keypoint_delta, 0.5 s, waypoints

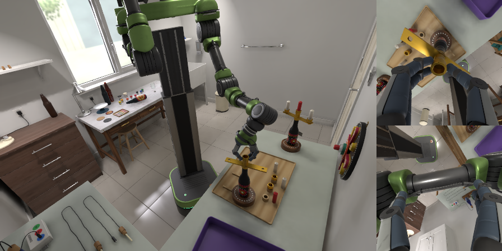R -242 34 902, 0 100 0, 28 0 -96, 126, tips 0 -75 146, 12 74 147, -12 74 147. L 192 595 618, 3 100 2, -100 3 -1, 25, tips 0 22 146, 12 -20 147, -12 -20 147. Base. Camera 1662, -7 53 85, 99 13 0

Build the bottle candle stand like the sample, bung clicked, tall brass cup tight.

R500500500 L499508502522500503484501490t500475488i500519493m500518493 B500500500
